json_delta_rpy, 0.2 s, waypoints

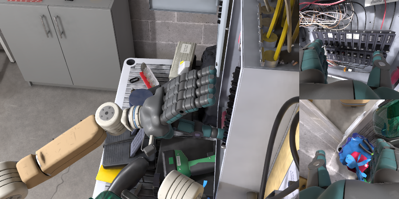R 641 -83 1108, 0 0 -100, 0 100 0, 156, tips 0 -96 181, 43 93 184, 14 93 184, -14 93 184, -43 93 184. L 835 35 1372, 69 -68 25, 17 -18 -97, 156, tips 0 97 180, 43 -93 183, 14 -93 183, -14 -93 183, -43 -93 183. Camera 437 -325 2046, 34 55 -76, 81 -58 -6

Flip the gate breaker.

{"right": {"position": {"x": 1.9, "y": -0.6, "z": -0.9}, "rotation": {"roll": 0.0, "pitch": 0.1, "yaw": 0.0}}, "left": {"position": {"x": -7.1, "y": -11.6, "z": -0.1}, "rotation": {"roll": -1.0, "pitch": -0.2, "yaw": -0.5}, "thumb": {"thumb_x": 0.0, "thumb_y": -0.2, "thumb_z": 0.1}}}
